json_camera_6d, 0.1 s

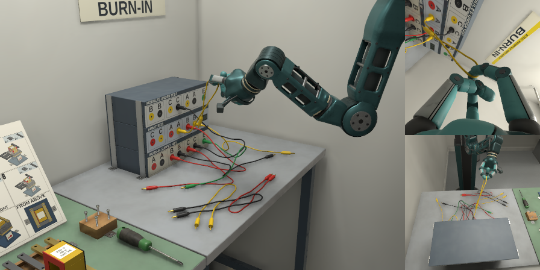R 40 -153 1205, -57 -19 80, -6 -96 -27, 11, tips 0 30 106, 5 3 146, -5 3 147. Base. Camera 1441, -1 -94 -34
{"arm": {"position": [0.040, -0.153, 1.205], "rotation": [-0.821, 0.200, -0.535, -0.060, -0.962, -0.267], "gripper": 0.011, "thumb": [0.000, 0.030, 0.106], "index": [0.005, 0.003, 0.146], "middle": [-0.005, 0.003, 0.147]}, "base": [0.000, 0.000, 0.000]}

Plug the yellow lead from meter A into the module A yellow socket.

{"arm": {"position": [0.075, -0.147, 1.210], "rotation": [-0.884, 0.166, -0.437, -0.051, -0.964, -0.262], "gripper": 0.024, "thumb": [0.000, 0.030, 0.106], "index": [-0.013, -0.008, 0.129], "middle": [0.014, -0.008, 0.131]}, "base": [0.000, 0.000, 0.000]}
